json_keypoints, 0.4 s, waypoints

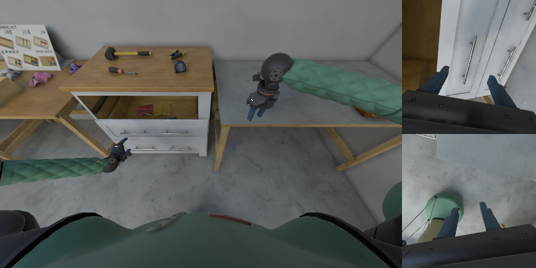R 552 -236 948, -1 0 -100, 42 -91 0, 44. L 634 514 580, 90 0 -43, -43 0 -90, 80. Base. Head 0 53. Camera 134 2 1371, 60 0 -80, 0 -100 0
{"right": {"points": [552.4, -236.0, 1067.7, 538.2, -207.3, 947.8, 565.1, -265.2, 947.7]}, "left": {"points": [525.6, 514.0, 631.4, 612.6, 513.5, 534.8, 655.5, 513.9, 625.3]}, "base": [0.0, 0.0, 0.000], "head": [0.000, 0.919]}

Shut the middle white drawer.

{"right": {"points": [552.3, -236.2, 1067.8, 538.1, -207.5, 947.8, 565.0, -265.5, 947.8]}, "left": {"points": [493.0, 509.7, 661.9, 575.3, 509.4, 561.2, 622.5, 509.9, 649.7]}, "head": [-0.001, 0.919]}
